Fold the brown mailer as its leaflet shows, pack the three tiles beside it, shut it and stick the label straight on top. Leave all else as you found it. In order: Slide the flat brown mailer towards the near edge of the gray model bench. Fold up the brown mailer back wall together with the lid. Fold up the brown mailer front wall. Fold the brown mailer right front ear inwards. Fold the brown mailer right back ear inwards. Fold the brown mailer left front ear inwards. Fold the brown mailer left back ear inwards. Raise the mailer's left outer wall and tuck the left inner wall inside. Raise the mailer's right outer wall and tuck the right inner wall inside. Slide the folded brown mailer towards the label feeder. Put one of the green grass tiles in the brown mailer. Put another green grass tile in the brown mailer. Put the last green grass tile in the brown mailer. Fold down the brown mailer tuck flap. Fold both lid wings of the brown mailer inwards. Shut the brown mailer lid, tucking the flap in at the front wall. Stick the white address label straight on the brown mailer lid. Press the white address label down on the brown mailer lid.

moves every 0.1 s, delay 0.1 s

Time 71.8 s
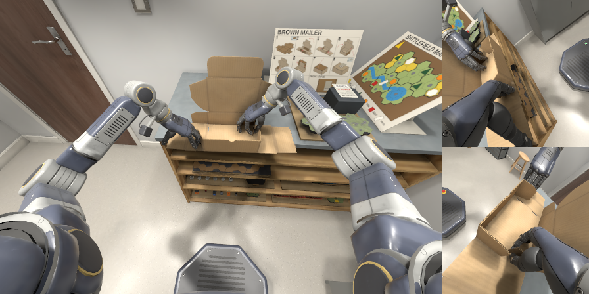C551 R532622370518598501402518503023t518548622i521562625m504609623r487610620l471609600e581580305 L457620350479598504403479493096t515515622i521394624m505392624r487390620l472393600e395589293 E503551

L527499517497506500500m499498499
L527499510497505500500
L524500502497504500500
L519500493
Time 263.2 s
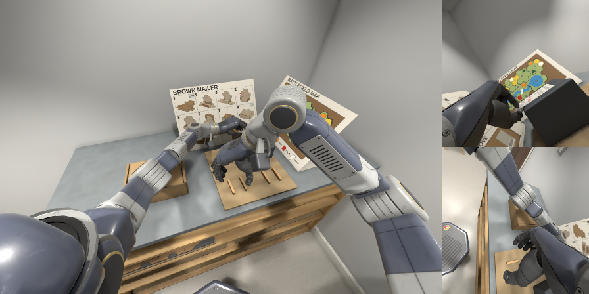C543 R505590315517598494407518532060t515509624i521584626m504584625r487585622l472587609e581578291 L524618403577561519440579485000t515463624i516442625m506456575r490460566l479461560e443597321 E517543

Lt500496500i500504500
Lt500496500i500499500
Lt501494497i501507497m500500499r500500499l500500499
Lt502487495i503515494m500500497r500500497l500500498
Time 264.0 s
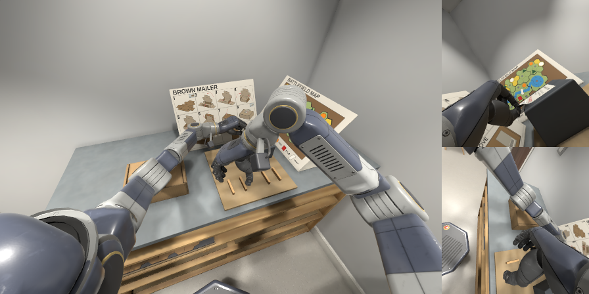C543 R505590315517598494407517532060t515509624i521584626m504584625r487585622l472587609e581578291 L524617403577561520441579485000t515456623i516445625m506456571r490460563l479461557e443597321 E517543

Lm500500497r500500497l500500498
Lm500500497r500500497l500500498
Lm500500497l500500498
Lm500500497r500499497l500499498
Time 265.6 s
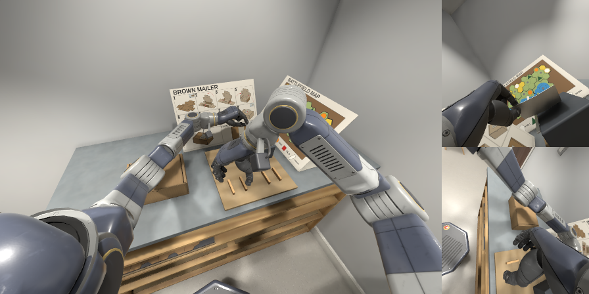C543 R505590315517598494407518532060t515509624i521584626m504584625r487585622l472587609e582578291 L523603403576561519440579485000t515455622i517446625m506455563r490458556l478459551e439595322 E517543

L472478482498499499500
L461486478497498499500e461509482
L455492475497498499500e460510477
L453493474497499498500e464511474
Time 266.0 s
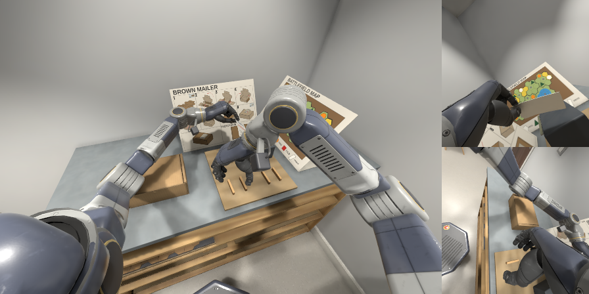C543 R505590315516598494407517532060t515509624i521584626m504584625r487585622l472587609e581578291 L508595395576562519441579481000t515455622i517446625m506455563r490458556l478459551e424597316 E517543

L454495474497499498500e468511472
L454498474497499499500e471510471
L454500474497499499500e475510470
L454502474496499499500e479510469
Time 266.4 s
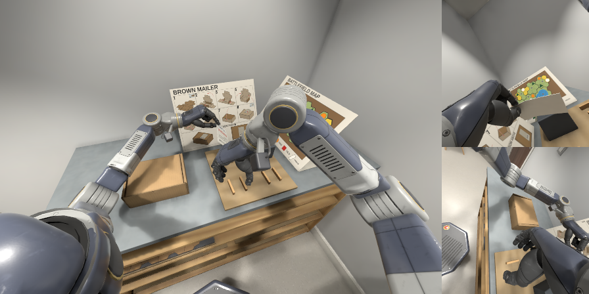C543 R505590316517598494407518532060t515509624i521584626m504584625r487585622l472587609e582578291 L487593384577561519444579476000t515455622i517446625m506455563r490458556l478459551e408602303 E517543

L453504474496498499500t503486494r500499500e481509468
L453505474497498499500e484508468
L454505474497499499500e487507470
L454505474497499499500e488505472
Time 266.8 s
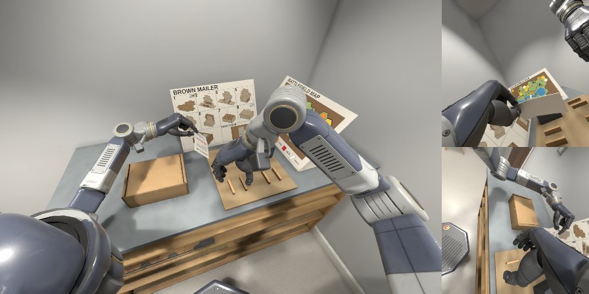C543 R505591316517598494407518532060t515509624i521584626m504584625r487585622l472587609e582578291 L467596373578560518446579470000t516455623i517446625m506455563r490457556l478459551e400607288 E517543

L453505475497499499500e489503472
L453505475497499499500e491502474
L455506475496499499500e493501476
L457506476496498499500e494501479
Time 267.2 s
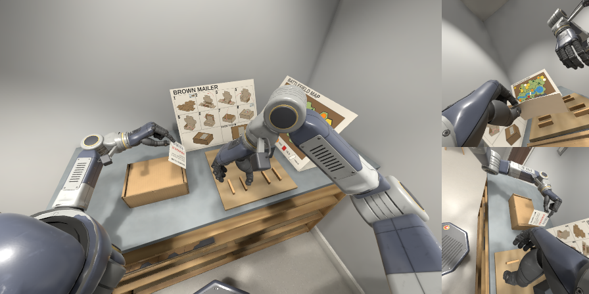C543 R505590316517598494407518532060t515509624i521584626m504584625r487585622l472587609e582578291 L446598362579559518449578465000t516455623i517446625m506455563r490457556l478459551e395609274 E517543

L465510481497499499500e497501484
L478517488e501503491
L490516493e502503496
L496508497
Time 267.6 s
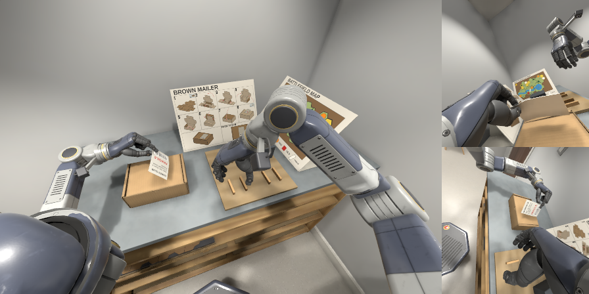C543 R505590316517598494407518532060t515509624i521584626m504584625r487585622l472587609e582578291 L433604355579559517451578461000t516455623i517446625m506455563r490457556l478459551e394610267 E517543

hold
R500499498
hold
hold
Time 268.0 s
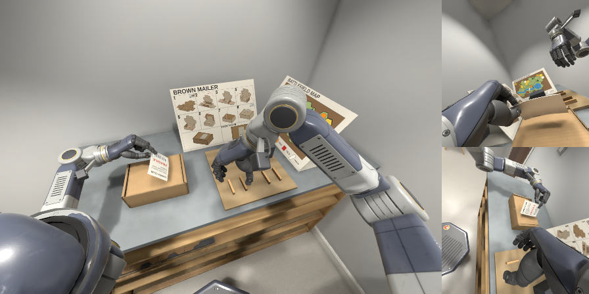C543 R505590316517598494407518532060t515509624i521584626m504584625r487585622l472587609e582578291 L432605354579559516450578461000t516455623i517446625m506455563r490457556l478459551e394611266 E517543

hold
R482504505 L501501499500498500500
R462509511 L500504499499496500500
R454511513 L499505500499495499500t503487495i503520491
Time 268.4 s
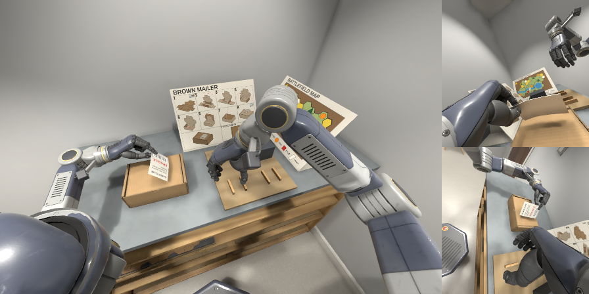C543 R499592318516598494407517532060t515509624i521584626m504584625r487585622l472587609e579578293 L432606355579559518451577460000t516455623i517446625m506455563r490457556l478459551e394611266 E517543

R454510513e464494512 L499505500499496499500
R456510513501499500500e464492510 L500504499499497500500
R457510513e462493508 L500504498
R456510513e462495505 L499504498500498500500
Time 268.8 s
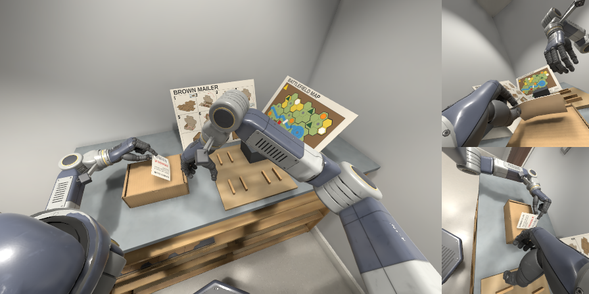C543 R479597324517598494407518531060t515509624i521584626m504584625r487585622l472587609e563575298 L431608355578559521454577456000t515456623i516447625m506455563r490457556l478459551e397613263 E517543

R455510513e460494503 L498504498
R455510513e460494500 L497504498
R457511512e458494498 L497504498500500501500
R463512511501499501500e462496496 L498504498499500502500
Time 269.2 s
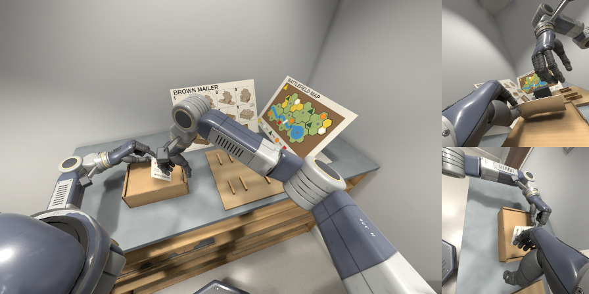C543 R459602330517598494407518531060t515509624i521584626m504584625r487585622l472587609e545572299 L430611355578559522455577455000t515456623i516447625m506455563r490457556l478459551e398614262 E517543

R471514509e469498495 L498504498
R484516505 L497504497500500502500
R495517502 L498504497500500502500
R500516500 L499502498
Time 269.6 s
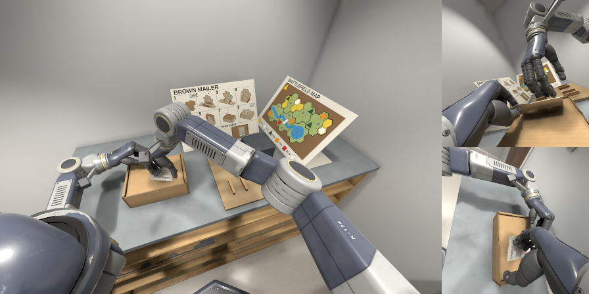C543 R448609333517598495407518531060t515509624i521584626m504584625r487585622l472587609e533571297 L429613354576561522452575455000t515456623i516447625m506455563r490457556l478459551e397614262 E517543

R502514500
R502512500
R502512499
R502512498
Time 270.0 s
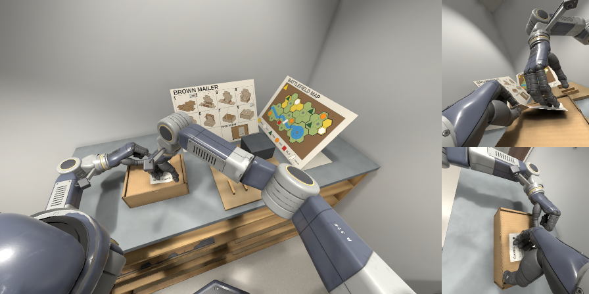C543 R448615334517598495406517531060t515509624i521584626m504584625r487585622l472587609e533575297 L428613354576561522452575455000t515456623i516447625m506455563r490457556l478459551e397614262 E517543

R502511499
hold
R502505498 Lt504485493i503518491
Ri499501500
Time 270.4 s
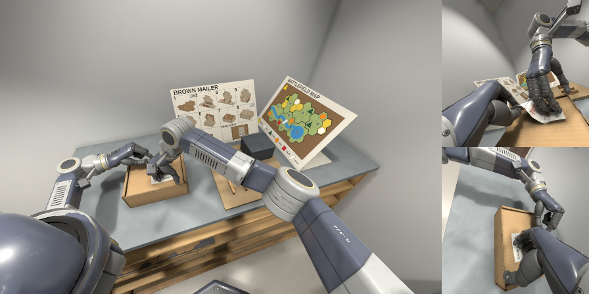C543 R448618334515599495406516531059t515509624i521583625m504584625r487585622l472587609e533577297 L428613354576562522452575455000t515457623i517447625m506455563r490457556l478459551e397614262 E517543

R502505499m500501501
Ri499502500m500502501 Lt502486494i501519490
hold
Ri500503500 Lt501493498i500510496
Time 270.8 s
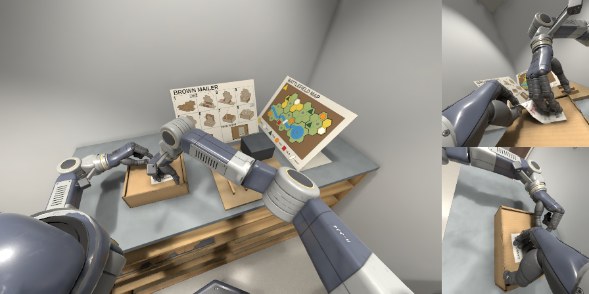C543 R448618334515599496406516531059t515509624i521583625m504583625r487585622l472587609e534578297 L428613354576561522452575455000t516456623i518447625m506455563r490457556l478459551e397614262 E517543

Rm500503501 Lt502500500i503501500
Lt502501500i503498501
Ri499504500 Lt501503500i501497500
Rm500504501 Lt501504500i501496500
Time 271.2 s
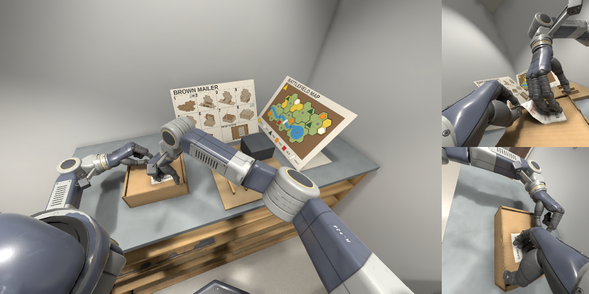C543 R448618334515599496406516531059t515509624i521583625m504583625r487585622l472587609e534578297 L428613354576561522452575455000t517458623i520445625m506455563r490457556l478459551e397614262 E517543

Lt500508501i500493500m500501503r500501502l500501501
Rm501504501 Lt499511501i498494500m500501507r500502504l500501504
Lt499512501i498495500m500502507r500501503l500501503
Ri500504501m501504501 Lt499510501i497497501m500501507r500501506l501501506
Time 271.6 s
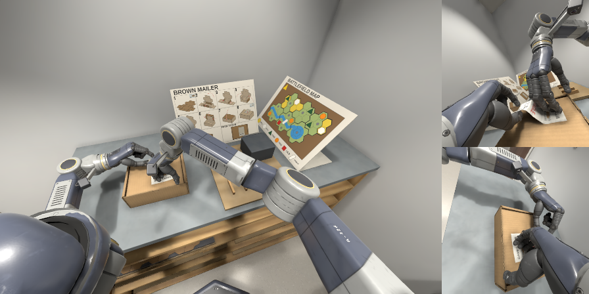C543 R448618334515599496406516531059t515509624i521584625m504583625r487585622l473587609e534578297 L428613354576561522452575455003t516466624i519439625m506456567r490459559l478460553e397614262 E517543

Lt499508501i497498501m500500505
Rm500504501 Li497499500r500501505
Ri500504500m500504501 Li499500499r500500502l500500502
Lt500501500m500500501r500500502
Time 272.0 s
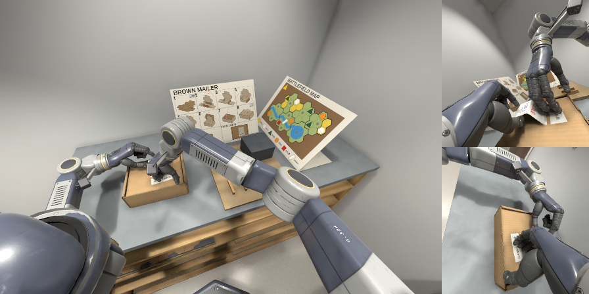C543 R448617335515599496406515531060t515509624i521584626m504585625r487585622l473587609e533578297 L428613354576561522452575455012t515474625i516436626m506457573r490460564l479460558e397614262 E517543

L500500500t500499500r500500501
L499500502i499500500
L497499503t500498500
Ri500505500 L496499505t500498500
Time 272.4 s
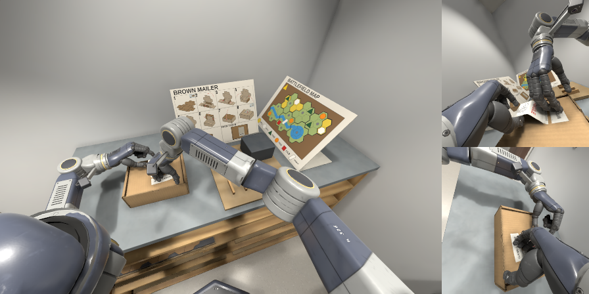C543 R448617335515599496406515531060t515509624i521584626m504585625r487585622l473587609e534578297 L428613355576561522452575455011t515473624i516437625m507457574r490460566l478460559e397614263 E517543

L496499506t500498500
Rm499503501 L495499507t500498500
L494498508t500498500
L494498508
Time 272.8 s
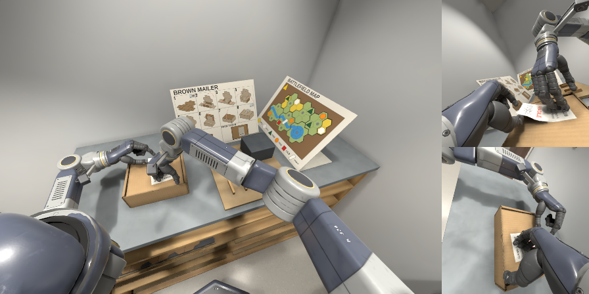C543 R448617335515599496406515531060t515509624i521584626m504585625r487585622l473587609e534578297 L426613358576561522452575455009t515471624i515437625m507457574r490460566l478460559e396612266 E517543

Ri500505499 L494498509
Rm500502501 L495498507
L498499503
hold
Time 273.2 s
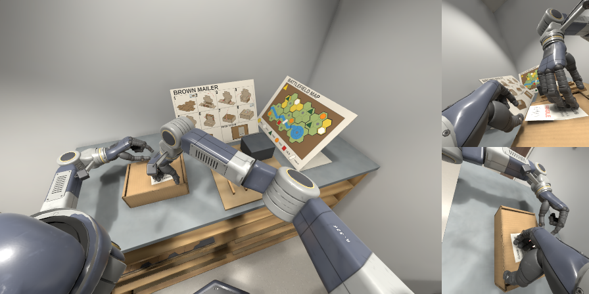C543 R448617334515599496406515531061t515509624i521586625m504584625r487585622l473587609e534578297 L423613362576561522452575455008t515470624i515437625m507457574r490460566l478460559e394610270 E517543

hold
hold
Ri500501500
hold
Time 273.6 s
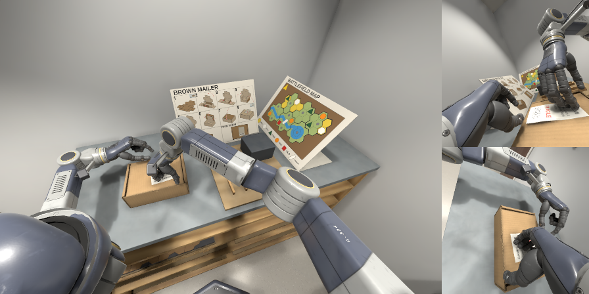C543 R448617334515599496406515531061t515509624i521586625m504584625r487585622l473587609e534578297 L423613362576561522452575455008t515470624i515437625m507457574r490460566l478460559e394610270 E517543

Ri500501501m499503502 L500500500
Ri500500501
hold
hold
R505496498i501500500 L503493497500500501500e496496497
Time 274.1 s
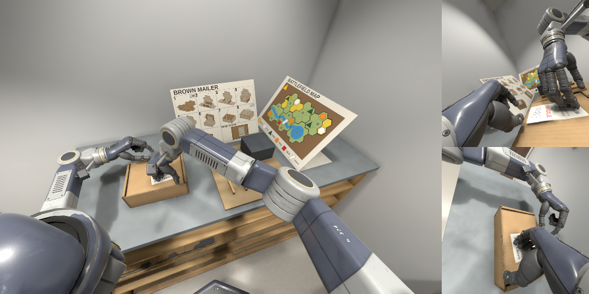C543 R448617334515599496406515531061t515509624i521586626m504584626r487585622l473587609e534578297 L423613362576561522452575455008t515470624i515437625m507457574r490460566l478460559e394610270 E517543

R510486496i501499500m500504501 L507488495500500504500
R519478492499503499500m500501499 L513491491501500509500
R529475487499505499500i500499500m501498499e529494505 L518497487501500514500
R537475484500505500500m500497499 L522500485502501517500
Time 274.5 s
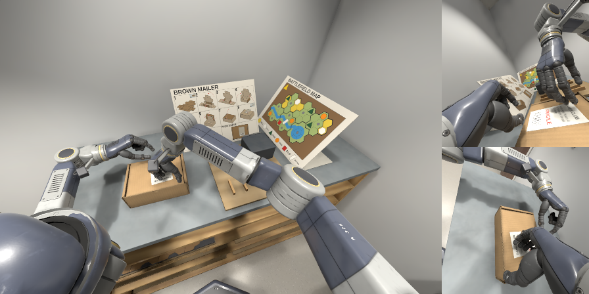C543 R453612332516599495407517532062t515509624i522585626m504587627r487585622l472587609e538576297 L426610360571567522447572455008t515470624i515437625m507457574r490460566l478460559e393608267 E517543

R541475482500505500500 L523501484502501517500
R543476482499506500500 L522503485501500517500e494494488
R543476482499506499500 L521505486501500516500e493492490
R542475482500505499500 L516507489501501512500
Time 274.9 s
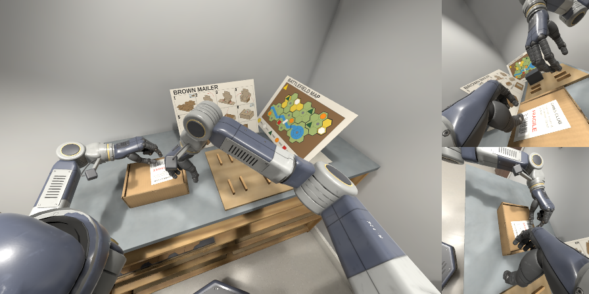C543 R470602326515599493410516540060t515509624i521585626m504585626r487585622l472587609e554576299 L435612354552582523430556456008t515470624i515437625m507457574r490460566l478460559e391607261 E517543

R539477483500505500500 L511509492500501507500
R524486489e519495497 L506511496500500503500
R508495496499501499500 L502512498
L500508499
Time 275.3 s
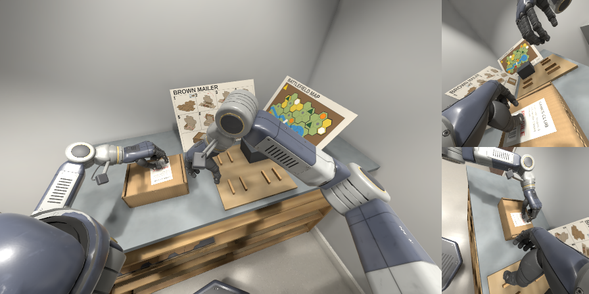C543 R485593320515599493413516546060t515509624i521585626m504585626r487585622l472587609e567575297 L439616351541588523423547457008t515470624i515437625m507457574r490460566l478460559e390607258 E517543

L500504499
L501495501t499505501
L501488505t499506501
L498487511
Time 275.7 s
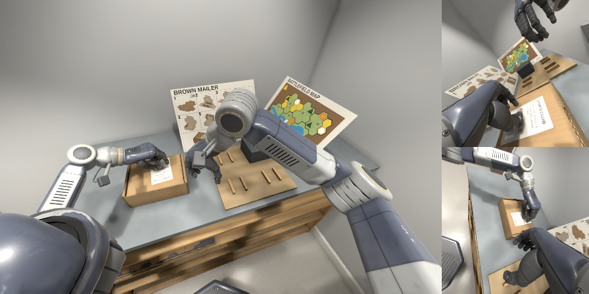C543 R485593320516598492413518546060t515509624i521585626m504585626r487585622l472587609e567574298 L439617351541588523423547457006t515468624i515437625m507457574r490460566l478460559e391607259 E517543

R501499498 L495492517t500501500
L495499517t500499500
L496505513
L498510506e500500505
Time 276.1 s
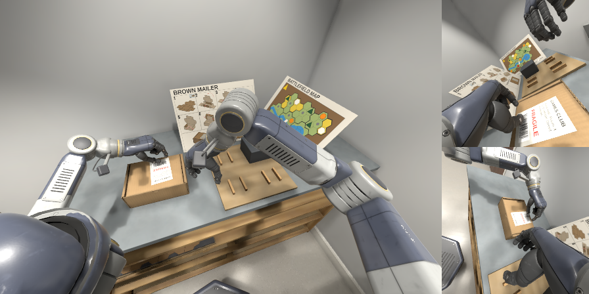C543 R485593320516598492413518546060t515509624i521585626m504585626r487585622l472587609e567574297 L437614358541588523423547457009t515471624i515437625m507457574r490460566l478460559e389604265 E517543

L500512501
L500508498
L501504498
L500495498t500506501
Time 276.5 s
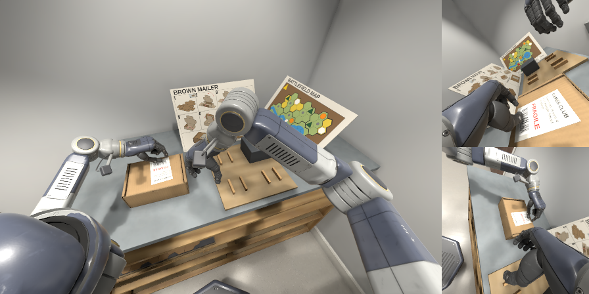C543 R485592320516598492413518546060t515509624i521585626m504585626r487585622l472587609e567574298 L436617360541588523423547457003t515465623i515437625m507457574r490460566l478460559e389604266 E517543

L497485496t501507502
L488476488501496499500
L479473480502492498500t500500501e496497476
L473473475503491497500t500499500e501504472
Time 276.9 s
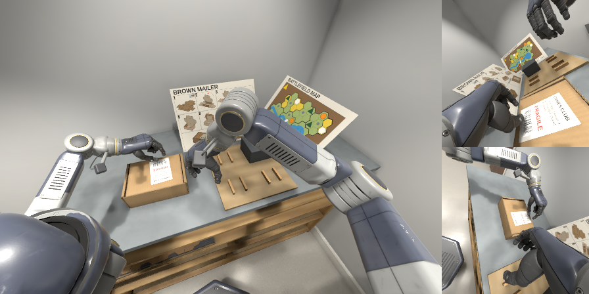C543 R485593320516598492413518546060t515509624i521585626m504585626r487585622l472587609e567574297 L433611357541588524424548455009t515471625i515437625m507457574r490460566l478460559e388603263 E517543

L470473473503490497500e511515478
L468474474502490497500t500499499e517522485
L468474474502490496500e517520492
L468474473502490496500e516518497
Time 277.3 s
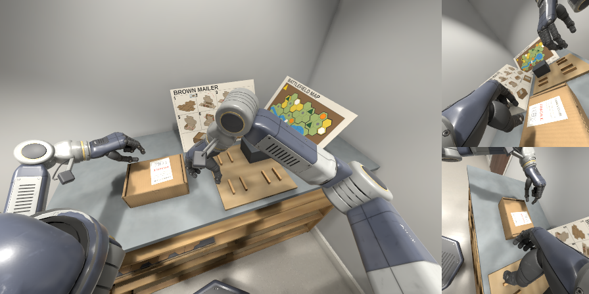C543 R485593320516598492413518546060t515509624i521585626m504585626r487585622l472587609e567574298 L420600347540585534434553447008t515470625i515437625m507457574r490460566l478460559e392609253 E517543

L470476474502490497500e513514502
L482486484501494499500e507507503
L495495494
hold
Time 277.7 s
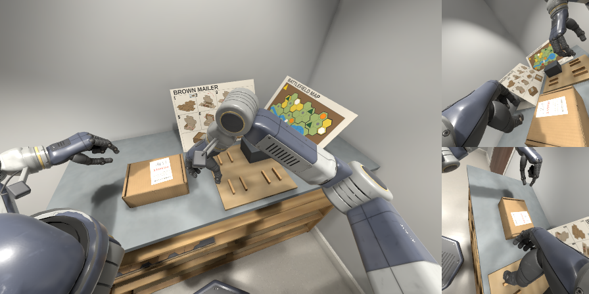C543 R485593320516598492413518546060t515509624i521585626m504585626r487585622l472587609e567574298 L408590338539582542444557440008t515470624i515437625m507457574r490460566l478460559e398615253 E517543

hold
hold
hold
R501499498
hold
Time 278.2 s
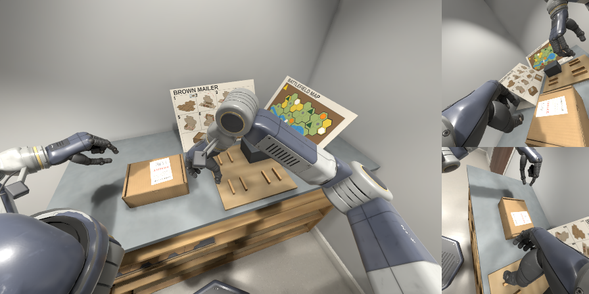C543 R485593320516598492413518546060t515509624i521585626m504585626r487585622l472587609e567574297 L408591338539582542444557440008t515470624i515437625m507457574r490460566l478460559e398615253 E517543

R501499499
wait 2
R502497497t500496500i500504500m500504500r500505500l500504499 L499497497t500505500i500495500
R504495496t500487501i500512500m500513500r500513500l500510496 L497495495t500514500i500486500e500501504
R504495496t500482500i500519499m500519500r500519500l500514494 L496494493t500522500i500478500e501502506
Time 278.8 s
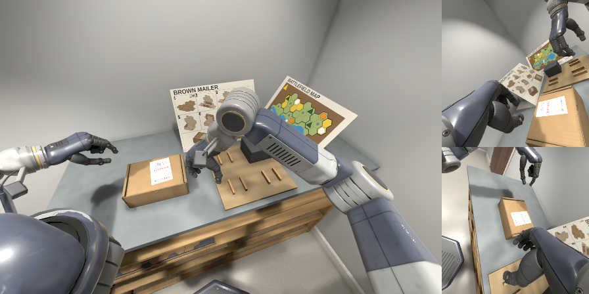C543 R486592319516598492413518546064t515507624i521587626m504586626r487587622l472590609e567574297 L408590337539582542444557440011t515472624i515435625m507457574r490460566l478460559e397614253 E517543

R504495496t500485499 L496495494t500521500i500479500e501501505
R504495496l500505498 L496495494e501500505
R504495496l500502499 L497495494t500507500e500500505
R504495497l500501499 L497495494e500500505
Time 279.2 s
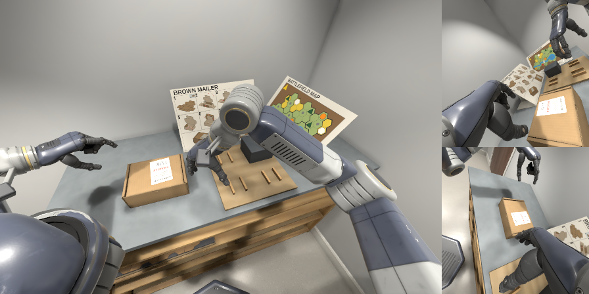C543 R487590318516598492413518546096t515490624i522604625m504604626r487604622l472602604e568573297 L406588335539582542444557440045t515494624i515412625m506457574r490460566l478460559e398615255 E517543

R504495496 L496494494e500500505
R504495496 L496494494e500500505
R504495496 L497495494e499500505
R504495496 L497495494e499500504
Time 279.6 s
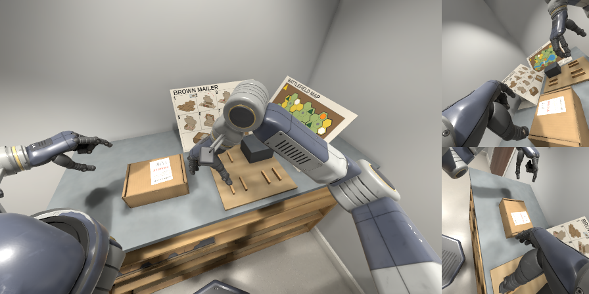C543 R488588317516598492413518546096t515490624i522604625m504604626r487604622l473600605e569572297 L404586333539582542444557440047t515496624i515411625m506457574r490460566l478460559e398615257 E517543

R503496497 L497495494e500499505
R502497497 L498496496e501500506
L499499498e502501506
hold
